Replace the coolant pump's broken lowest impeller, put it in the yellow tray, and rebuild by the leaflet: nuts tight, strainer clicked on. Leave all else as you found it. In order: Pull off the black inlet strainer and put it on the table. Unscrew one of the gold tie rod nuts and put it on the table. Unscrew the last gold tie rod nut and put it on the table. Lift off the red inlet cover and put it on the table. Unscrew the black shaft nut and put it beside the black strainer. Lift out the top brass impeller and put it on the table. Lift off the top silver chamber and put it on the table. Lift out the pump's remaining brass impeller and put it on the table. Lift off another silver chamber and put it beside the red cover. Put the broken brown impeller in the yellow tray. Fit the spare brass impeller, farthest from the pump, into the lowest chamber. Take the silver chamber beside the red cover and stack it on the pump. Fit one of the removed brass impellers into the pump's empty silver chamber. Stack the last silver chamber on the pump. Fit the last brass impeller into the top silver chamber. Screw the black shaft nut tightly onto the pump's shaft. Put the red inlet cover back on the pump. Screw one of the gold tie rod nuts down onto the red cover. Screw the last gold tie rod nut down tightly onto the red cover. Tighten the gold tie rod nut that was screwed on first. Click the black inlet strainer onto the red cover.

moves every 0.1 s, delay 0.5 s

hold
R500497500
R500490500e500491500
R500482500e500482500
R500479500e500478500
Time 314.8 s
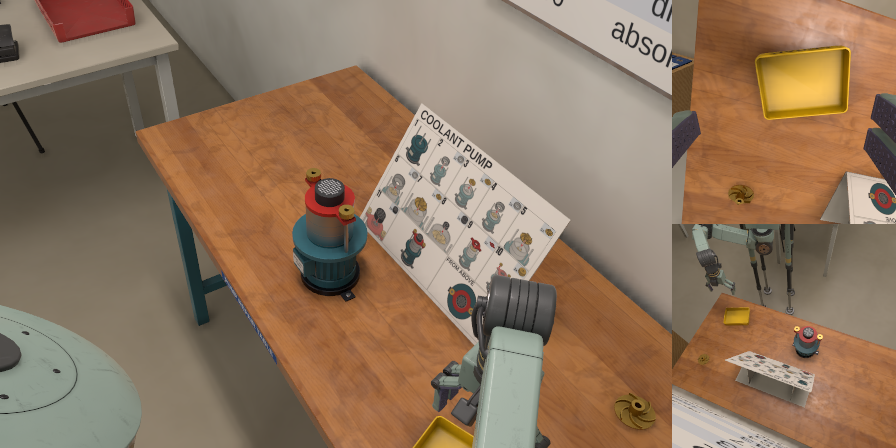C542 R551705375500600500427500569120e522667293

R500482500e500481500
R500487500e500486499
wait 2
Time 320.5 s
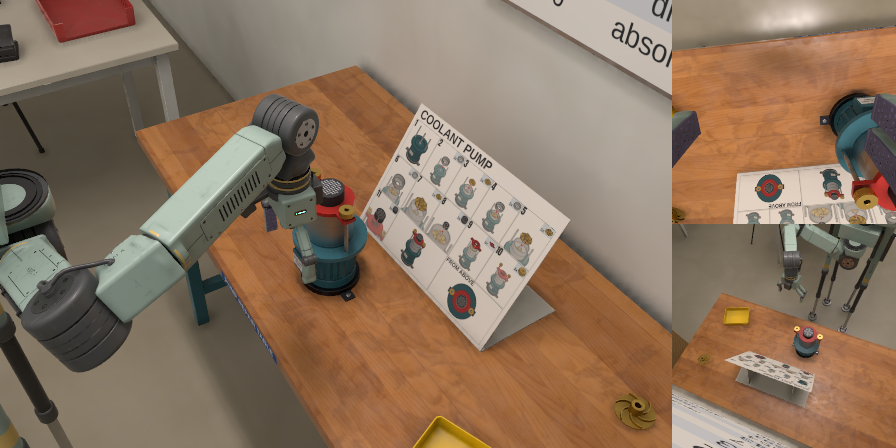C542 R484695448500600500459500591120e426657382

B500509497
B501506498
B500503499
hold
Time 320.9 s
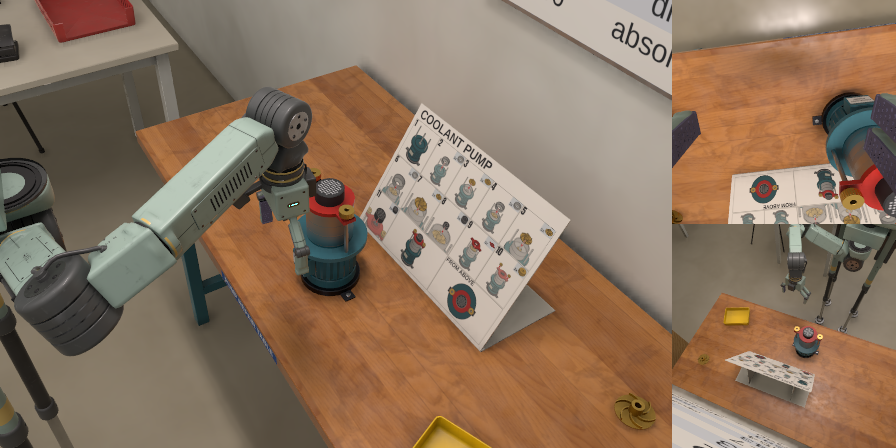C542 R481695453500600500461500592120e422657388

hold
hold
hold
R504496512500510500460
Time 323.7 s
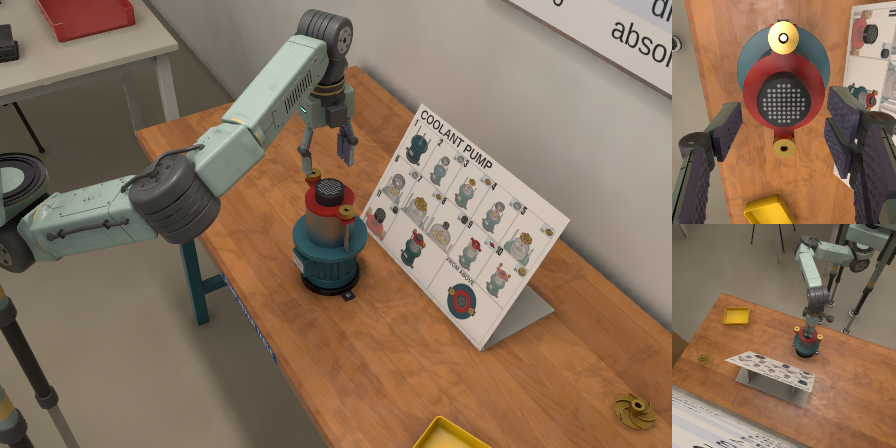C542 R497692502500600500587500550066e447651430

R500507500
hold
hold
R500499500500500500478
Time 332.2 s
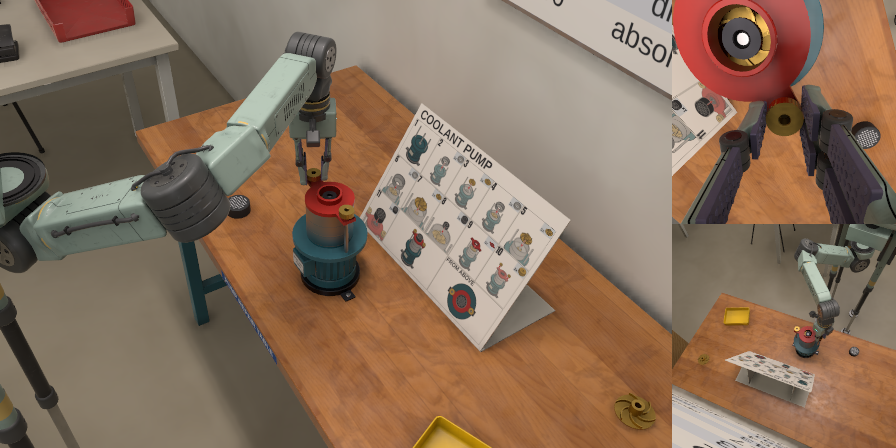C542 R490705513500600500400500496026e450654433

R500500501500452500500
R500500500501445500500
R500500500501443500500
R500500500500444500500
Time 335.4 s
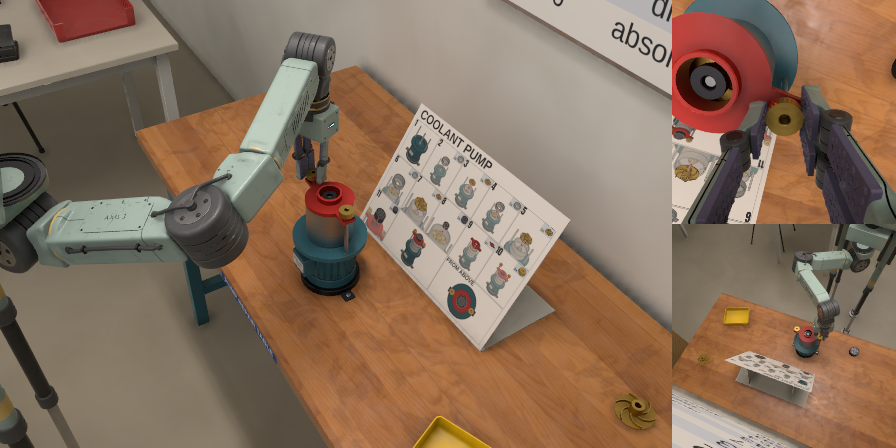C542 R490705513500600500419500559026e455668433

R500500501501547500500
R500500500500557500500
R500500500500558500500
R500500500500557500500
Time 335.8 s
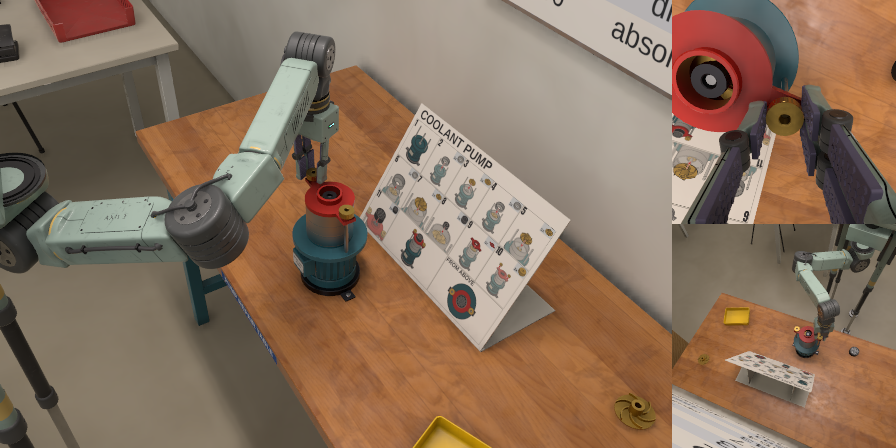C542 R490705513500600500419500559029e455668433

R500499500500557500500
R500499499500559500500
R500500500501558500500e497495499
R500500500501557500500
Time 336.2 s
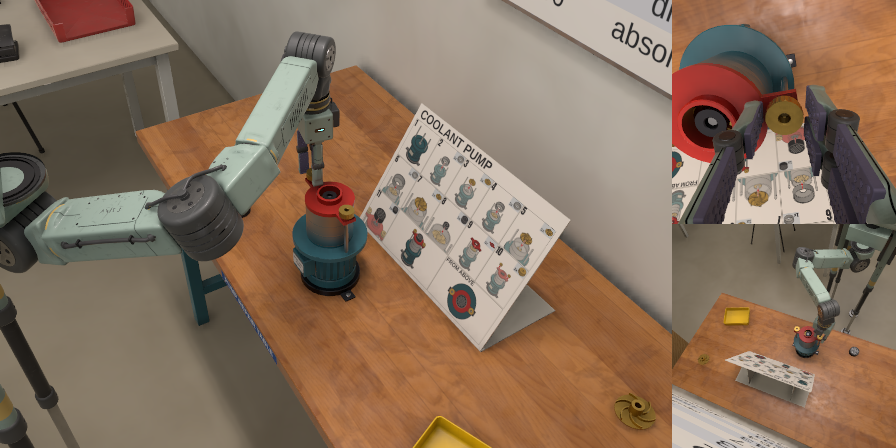C542 R490705514500600500477500597033e454663433

R500501500500557500500e501502500
R500500500500557500500
R500500501500556500500e502504500
R500499500500558500500
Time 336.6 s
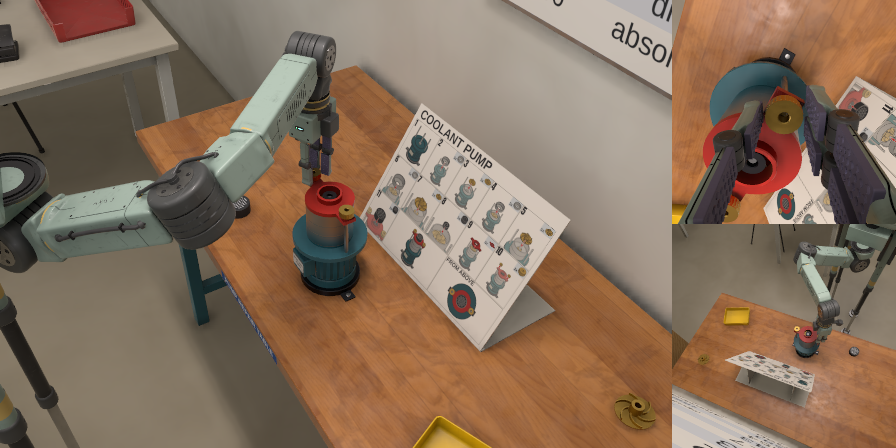C542 R490705513500600500561500579033e451657433

R500501500500559500500e501502500
R500500500500558500500e501503500
R500500500500557500500e499499500
R500499500500558500500e500500500
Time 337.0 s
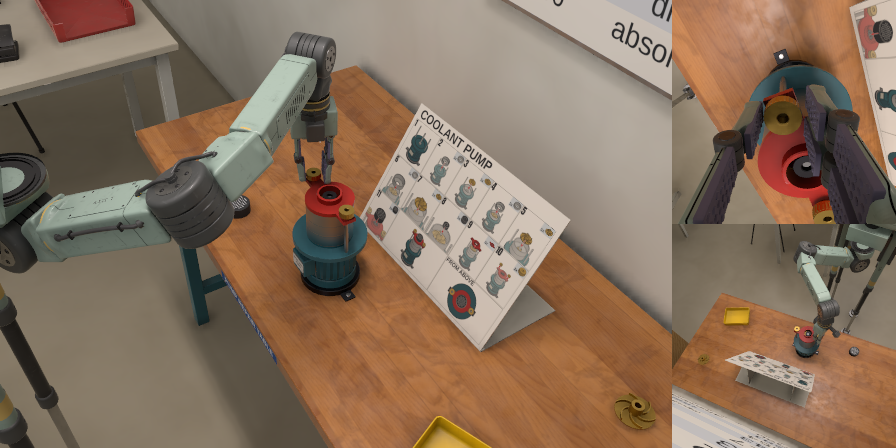C542 R490705513500600500600500505033e451657433

R499500500500558500500
R500501500500558500500e501502500
R500500500500557500500
R500500500500557500500e501502500
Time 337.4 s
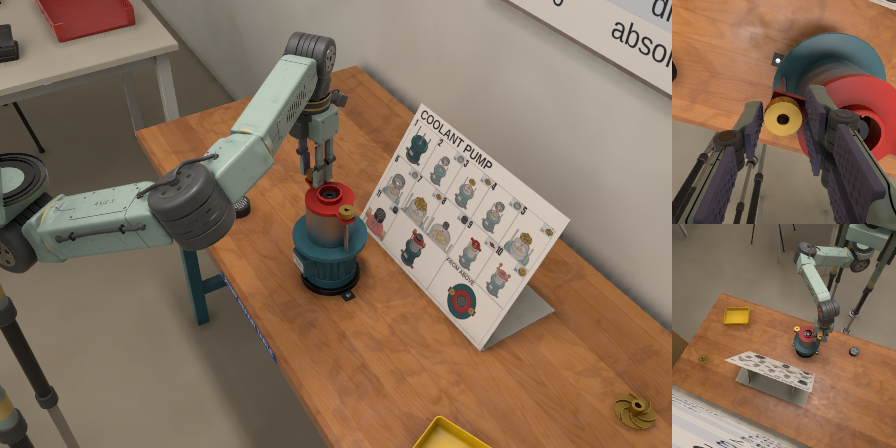C542 R490705514500600500566500425033e452658433

R500499500500553500489e501503499
R500501500500533500500
R500500500500507500500
R500500500500476500500
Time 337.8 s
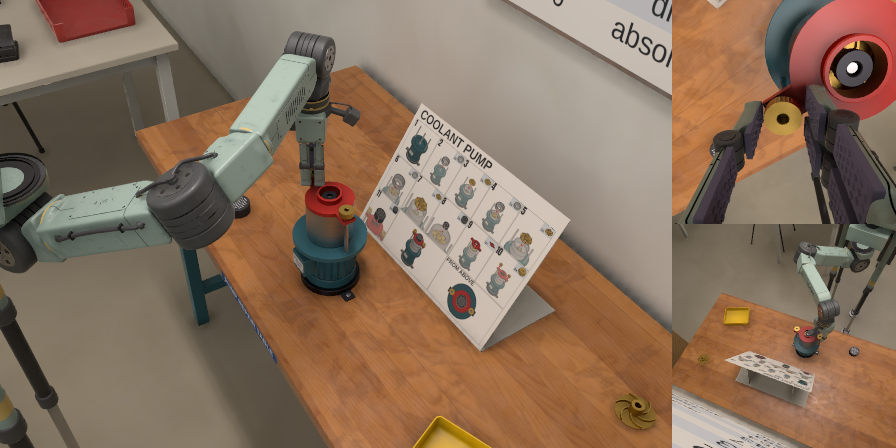C542 R490705514500600500484500401033e451657433

R500499500500452500500
R500499500500443500500
R499499500500442500500
R499499499500442500500
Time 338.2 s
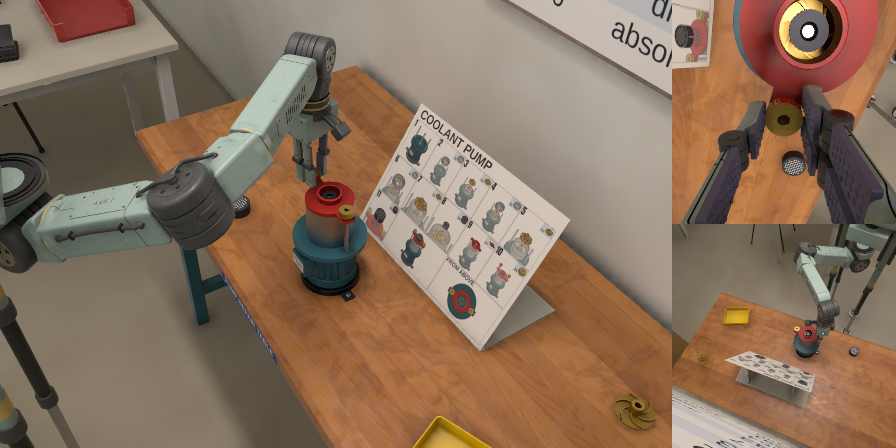C542 R490705513500600500430500428027e451657433

R500499499500441500500
R500499499500441500500
R500499499500443500500e500500500
R500499499500442500500
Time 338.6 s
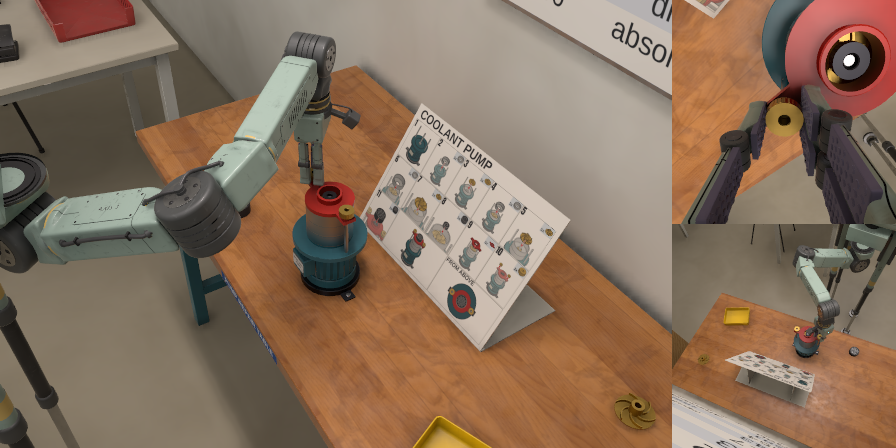C542 R490705514500600500493500400026e453661433

R500499499500442500500e500499500
R500499499500442500500e499497500
R501499499500442500500
R501499499500442500500e499498500
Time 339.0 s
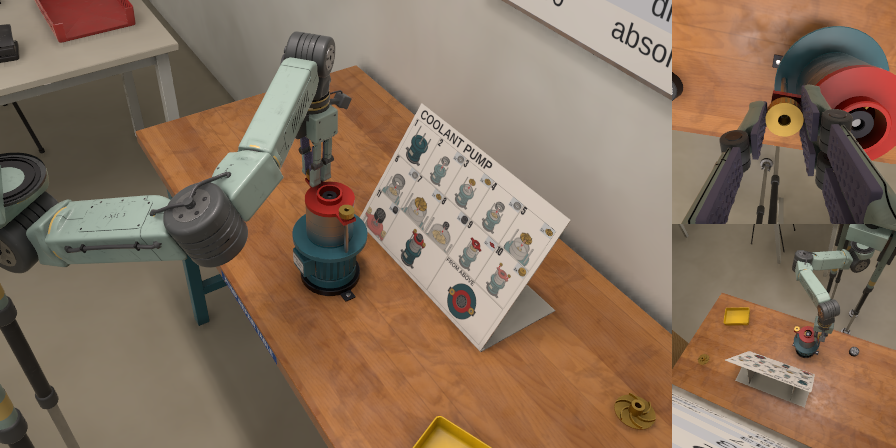C542 R490705514500600500574500433026e455667433

R501499499500443500500e498495499
R501499499500441499500
R501499499500441499500e500498500
R501499499500440499500
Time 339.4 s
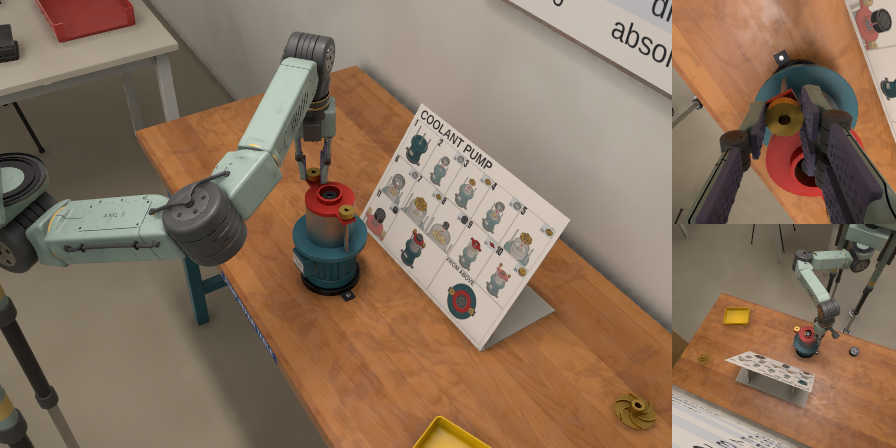C542 R490705514500600500599500516026e455666433

R502499500500442499500e501503501
R502499500500443500500e498495500
R501499500500442500500
R501499500500441499500
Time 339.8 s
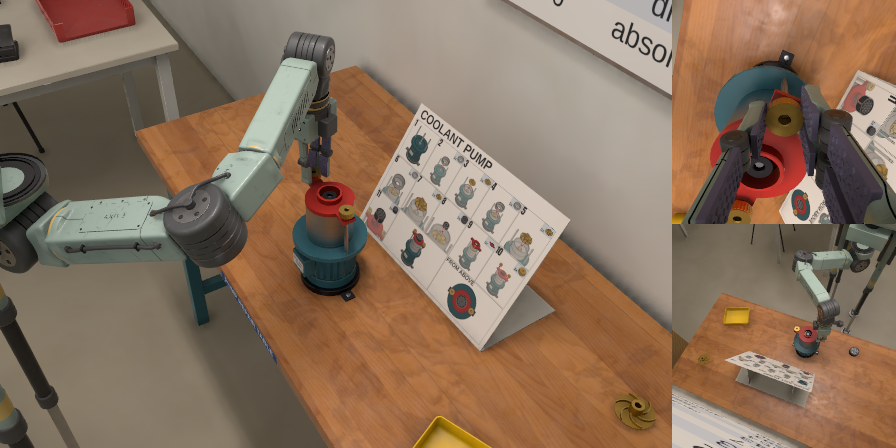C542 R490705514500600500550500587026e455667433

R501499500500446499500
R501499500500466500500
R501499501500488500500
hold
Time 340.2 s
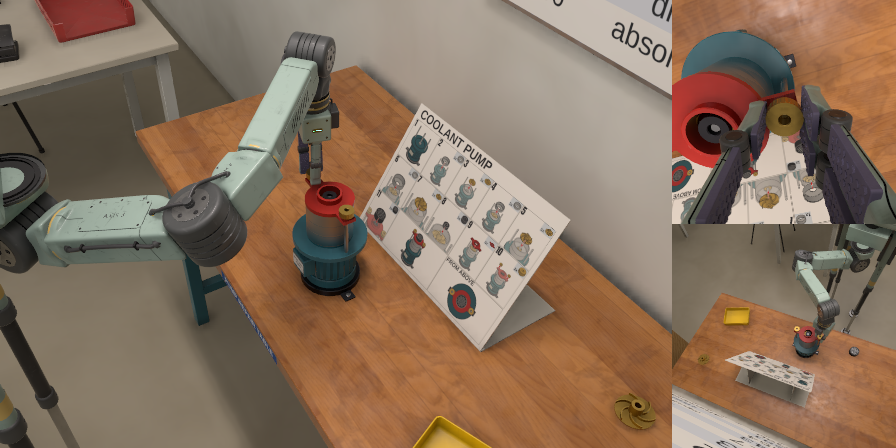C542 R490705513499600500464500593026e455666433

hold
R500500500500500500500
hold
hold
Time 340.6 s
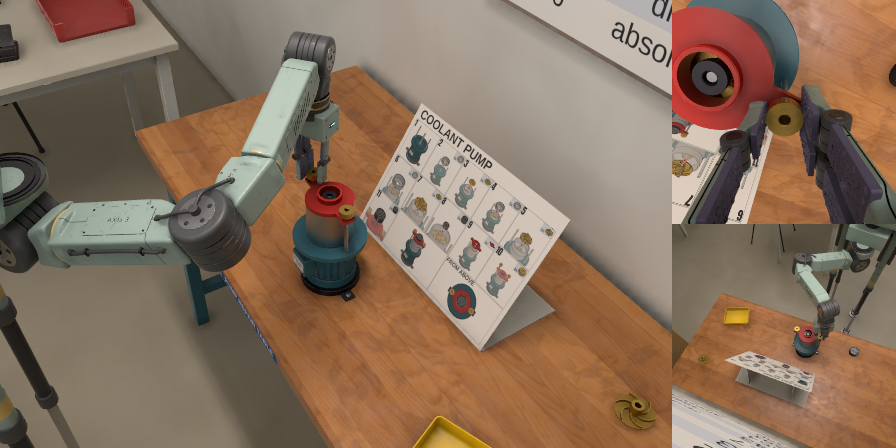C542 R490705513500600500416500553026e456670434

hold
R500500500500501500510
R501499500500506499507
R501499500500526499500
R500500500501547500500
R500500501501557500500
R500500500500559500500
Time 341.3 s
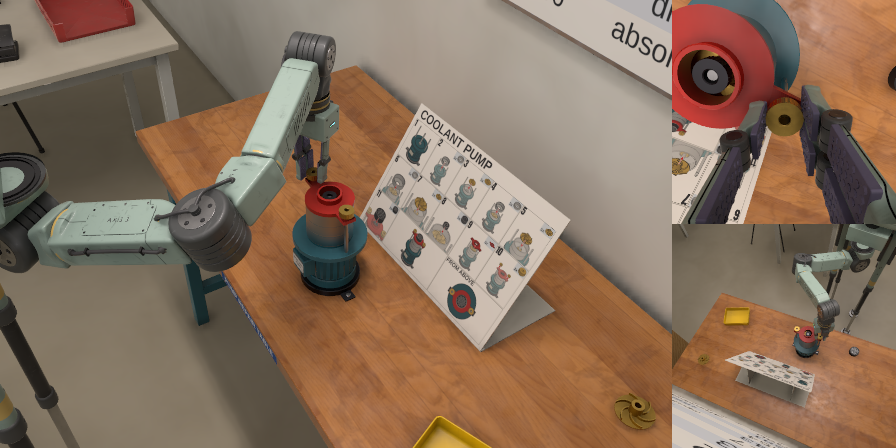C542 R490705513500600500415500553026e456670434

R499500500500558500500
R500500500500559500500
R500500500500557500500
R500500500500558500500
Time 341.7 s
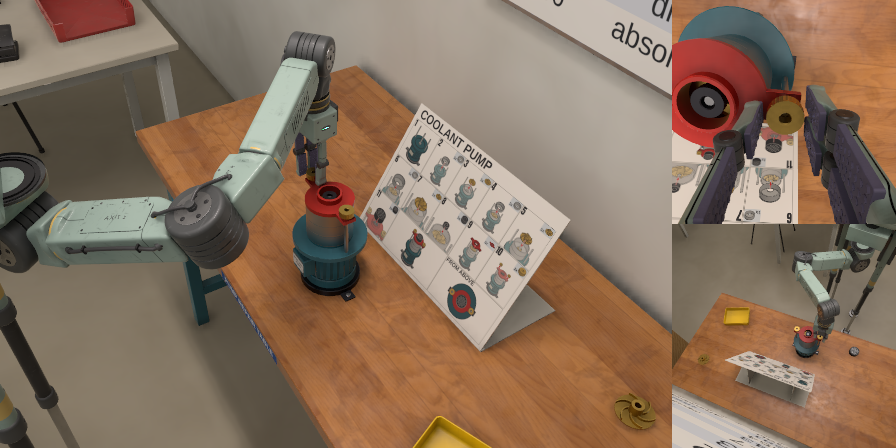C542 R490705513500600500451500587033e455668433

R500500500501558500500
R500499499501559500500e497494499
R500499499500558500500
R500500500500558500500e500500500
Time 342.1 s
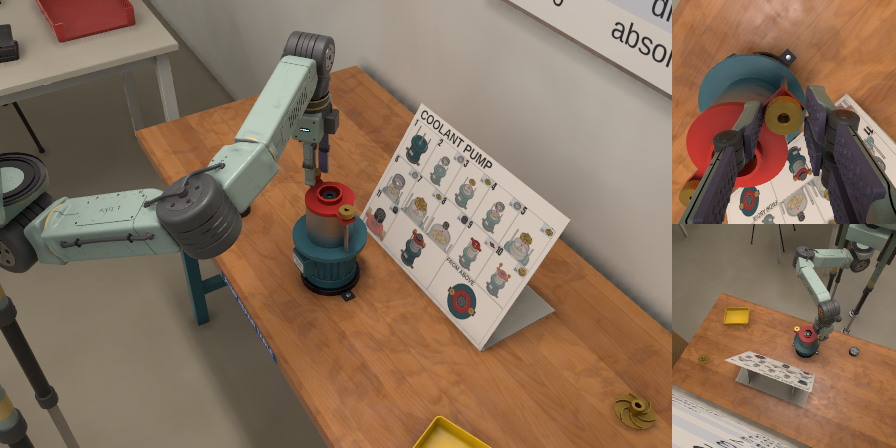C542 R490705514500600500537500593033e453662433

R500500501500558500500e501503499
R500501501500557500500e500499500
R500500500500559500500e500500500
R500500500500559500500
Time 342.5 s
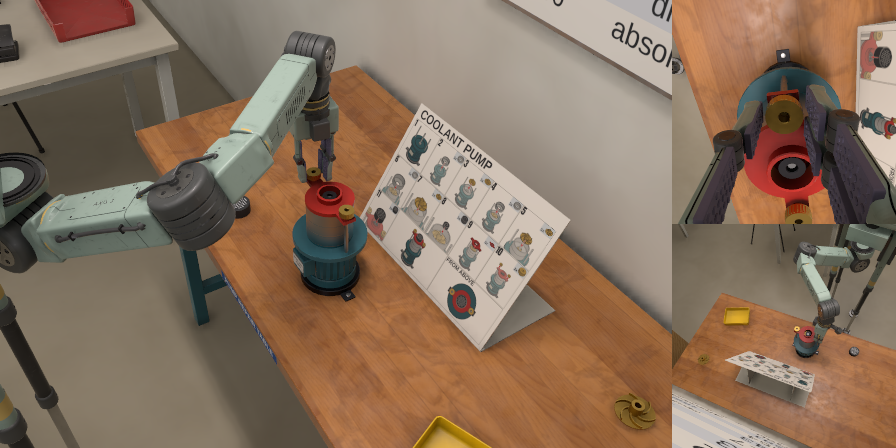C542 R490705513500600500596500529033e451658433

R500500500500558500500e500502499
R500499500500558500500
R500500500500558500500e501502499
R500500500500558500500e501502499
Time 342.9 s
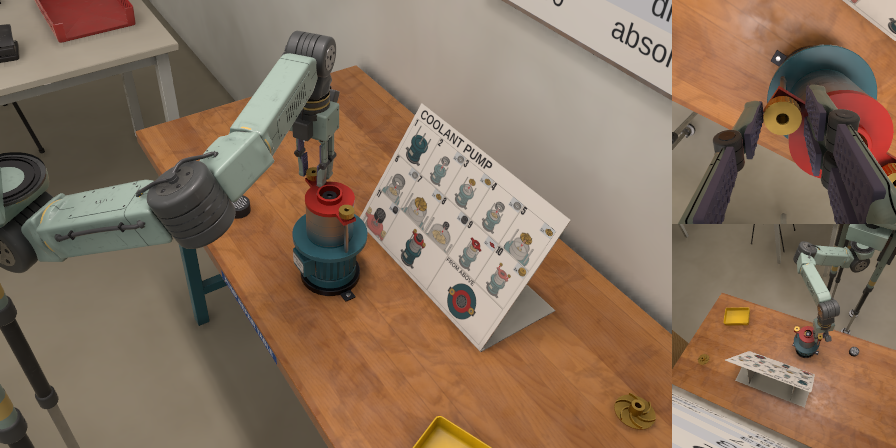C542 R490705514500600500583500445033e451657433

R500501500500559500500e501504499
R500500500500553500489e500502499
R500500500500532500500
R500499500500507500500
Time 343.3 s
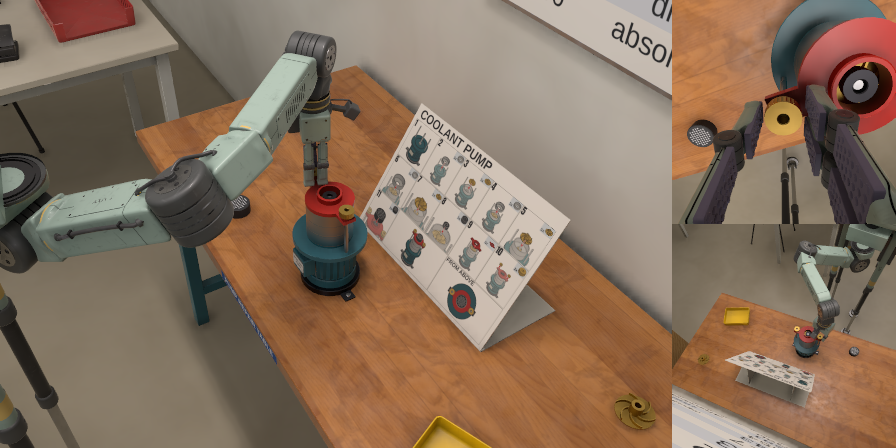C542 R490705513500600500509500400033e451656433

R500500500500476500500
R500500500500452500500
R500500500500442500500
R500500500500441500500
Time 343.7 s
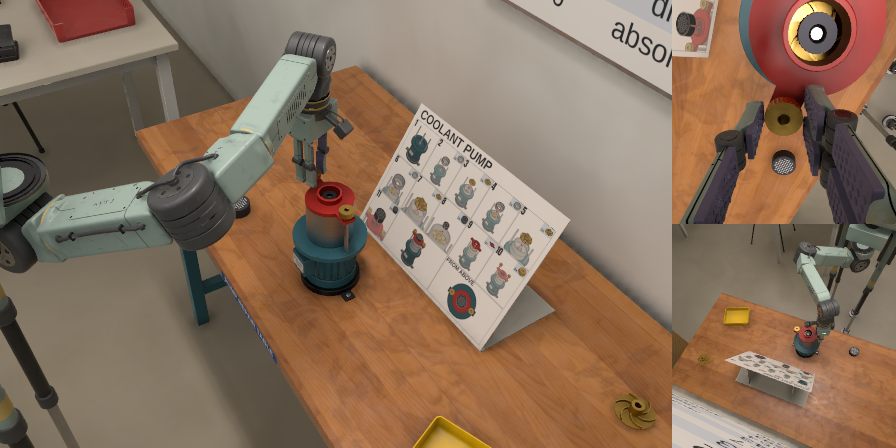C542 R490705513500600500434500425029e451658433

R500500500500443500500
R500500499500442500500
R500500499500442500500
R500500499500441500500e500501499
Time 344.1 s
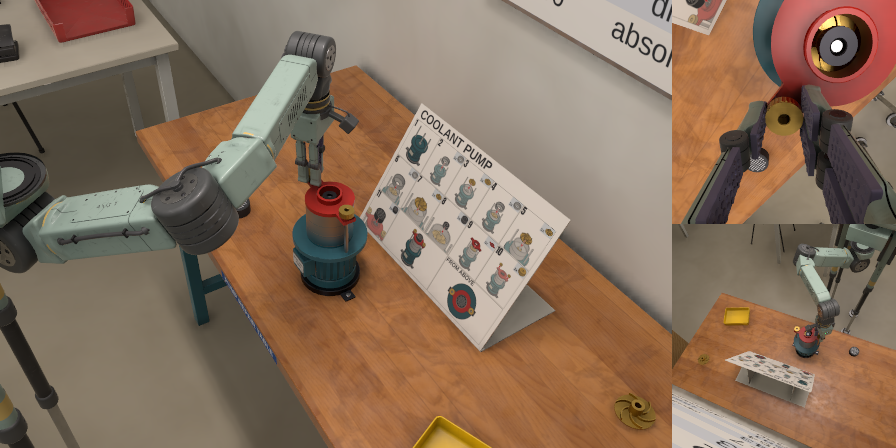C542 R490705514500600500473500404026e452660433

R500500499500443500500
R500500499500442500500e499499499
R500500499500441500500e499498499
R500500499500442500500
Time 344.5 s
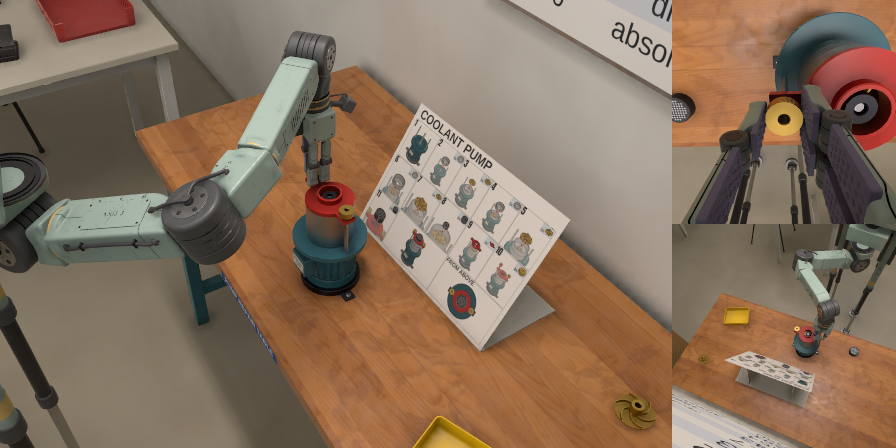C542 R490705514500600500558500419026e455665433

R501500499500442500500e499498499
R501500499500442500500e498495499
R501500499500442500500
R501500499500442500500e500500500
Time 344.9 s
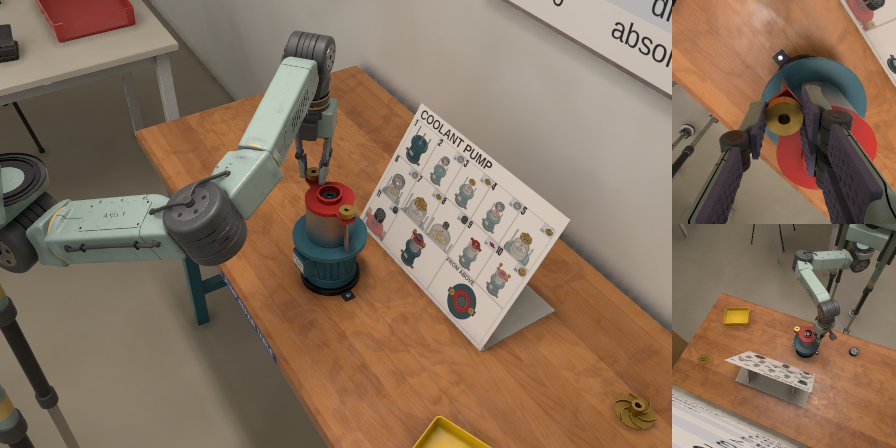C542 R490705514500600500600500495026e455666433

R501499499500442499500e499497499
R501500500500441499500
R501499500500442500500e499497500
R501499500500441500500
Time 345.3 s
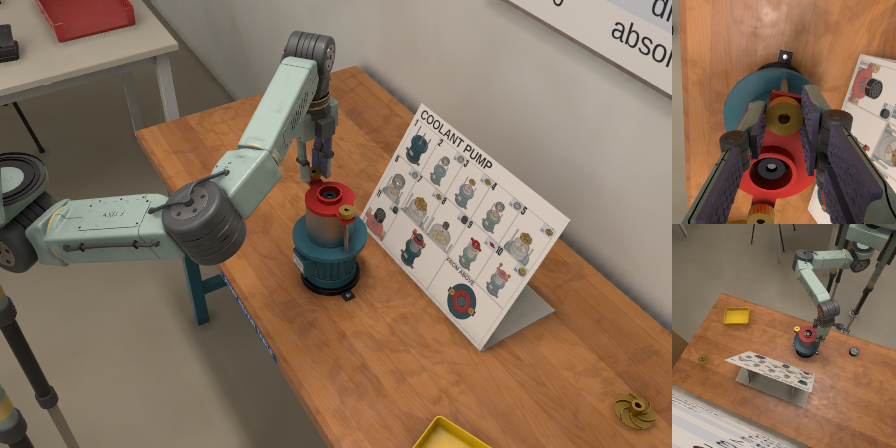C542 R490705514500600500567500575026e455666433

R501500500500442499500
R501499500500444500500
R501500500500466500500
R500500500501489500500
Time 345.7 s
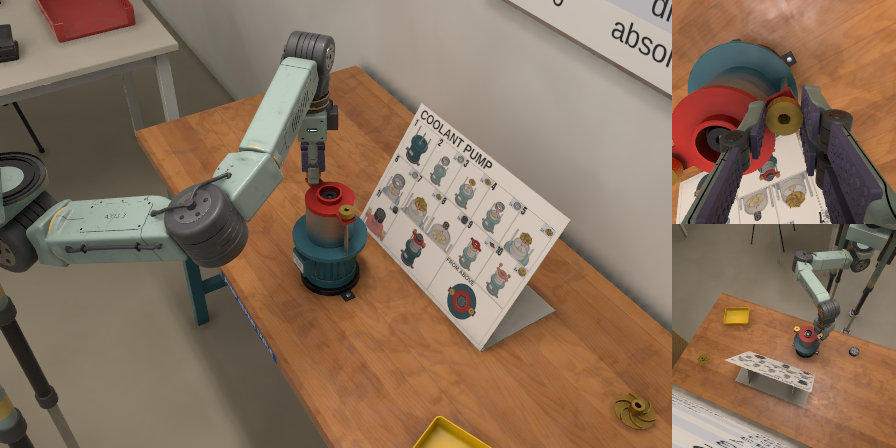C542 R490705514500600500484500599026e455667433

hold
hold
R501500500500501500510
R501500500500506500507
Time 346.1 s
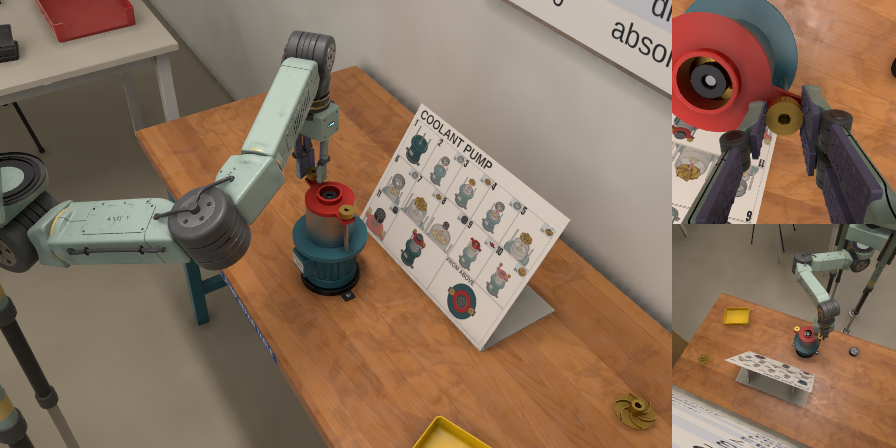C542 R490705513500600500417500555026e456669434

R500500500500526500500e497491499
R499500500500547500500
R500499500500557500500
R500500500500558500500
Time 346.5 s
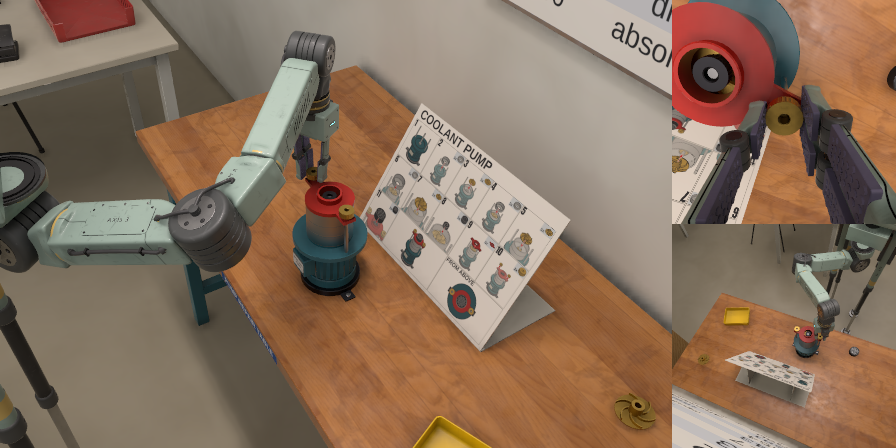C542 R490705513500600500415500552026e456670434

R500500500500558500500
R500500500500558500500
R500500500500558500500
R500500500500558500500
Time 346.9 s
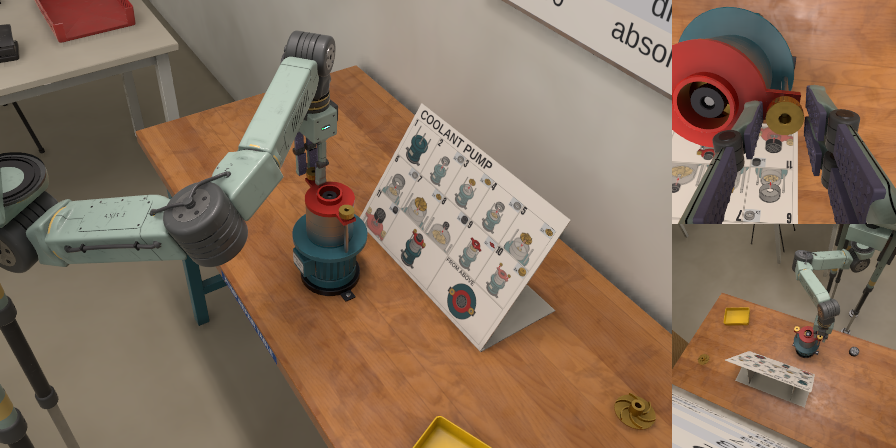C542 R490705513500600500450500587033e455667433

R500499500500558500500e496493499
R500500500501558500500e498497499
R500500500500558500500e499498499
R500500500500558500500e500500500
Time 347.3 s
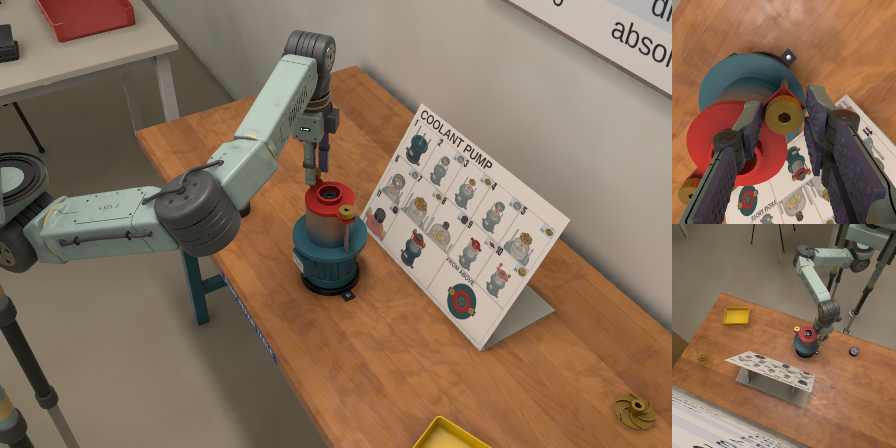C542 R490705514500600500536500593033e453661433

R500500500500558500500e499498500
R500500500500559500500e500501499
R500499500500558500500
R500500500500559500500e501502500
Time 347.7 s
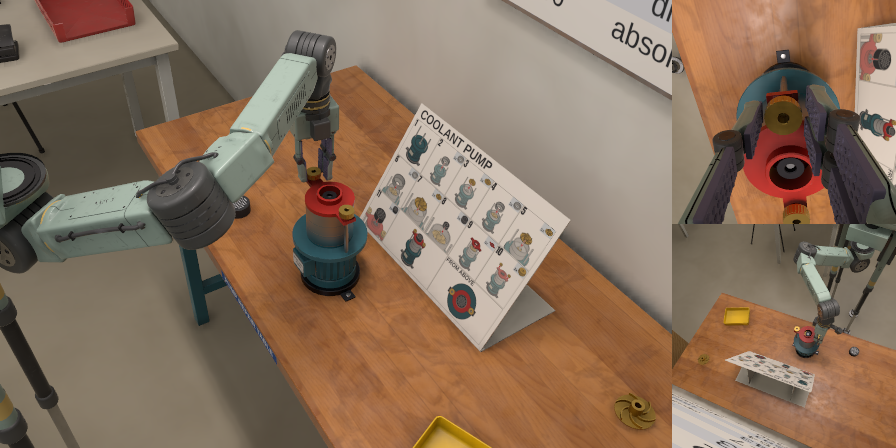C542 R490705513500600500596500530033e451657433

R500500500500559500500
R500501500500558500500e502504500
R500500500500557500500
R500501500500557500500e500501500
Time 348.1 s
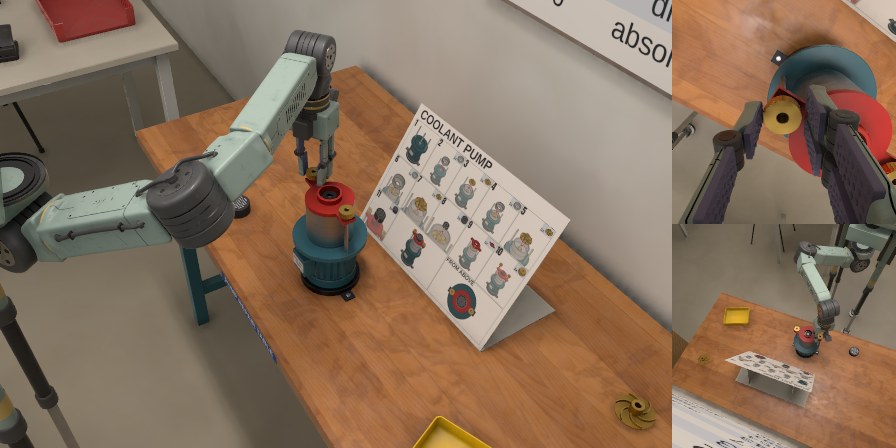C542 R490705514500600500583500445033e451657433

R500499500500559500500e501502500
R500500501500554500489
R500500500500533500500
R500500500500507500500
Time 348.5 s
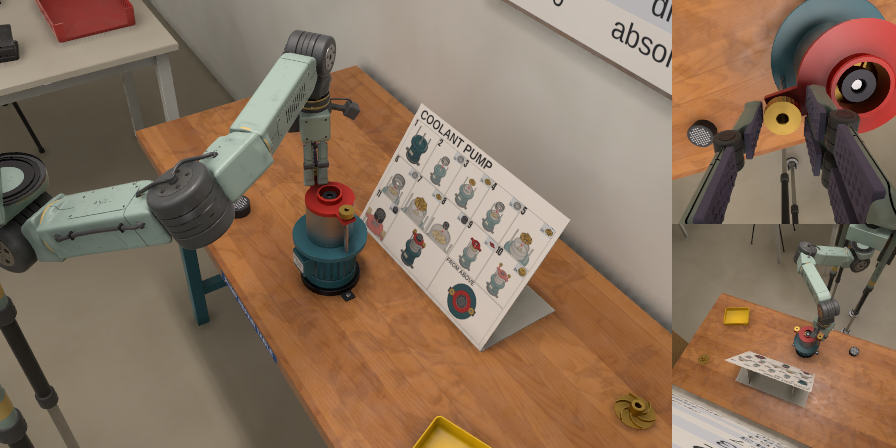C542 R490705513500600500509500400033e451657433

R500500500500476500500
R500500499500452500500
R500500499500444500500
R500500499500442500500
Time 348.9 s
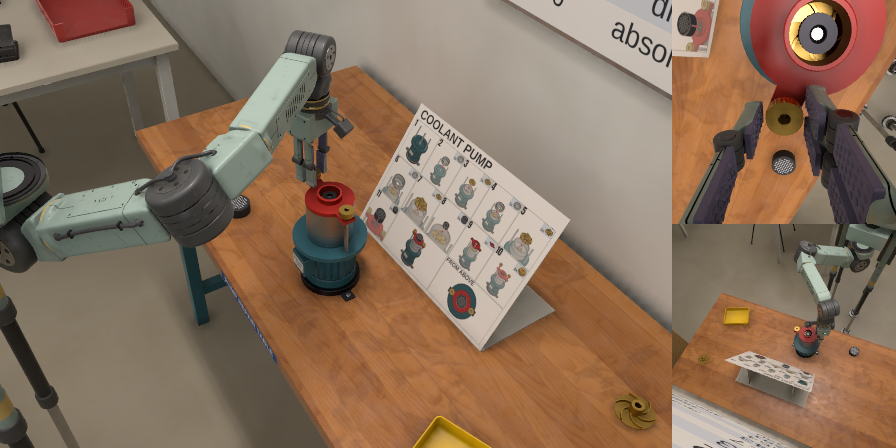C542 R490705514500600500434500425031e451656433

R500499499500441500500
R500499499500441500500
R500499499500441500500
R500499499500442500500e502506501
